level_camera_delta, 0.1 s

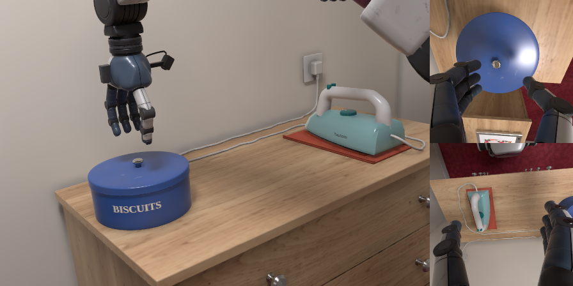R 282 39 1011, 0 100 0, -81 0 -58, 126, tips 0 -75 145, 23 74 147, 0 74 147, -23 74 147. L -172 257 897, -2 100 3, 56 4 -83, 68, tips 0 44 144, 23 -39 146, 0 -41 146, -23 -40 147. Camera 426, -3 31 95, 100 8 0

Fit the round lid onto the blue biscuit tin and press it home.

R500500500 L514457481500500500498t500499500i500499500m500500500r500500500
